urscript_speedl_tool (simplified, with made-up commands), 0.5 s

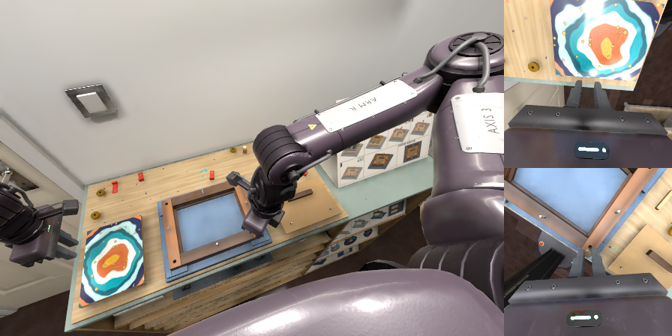R 15 526 228, -12 99 6, 49 0 87, 12. L -443 526 166, 0 100 0, 35 0 -94, 22. Base. Camera 632, 0 78 62, 100 0 0

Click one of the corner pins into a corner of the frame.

right: speedl(in_tool([0.001, 0.005, 0.001, 0.00, 0.00, 0.00]), a=5)
right: rq_move(255)
left: speedl(in_tool([0.004, -0.001, -0.001, 0.00, 0.00, 0.00]), a=5)
left: rq_move(205)
set_base([0.000, 0.000, 0.000])
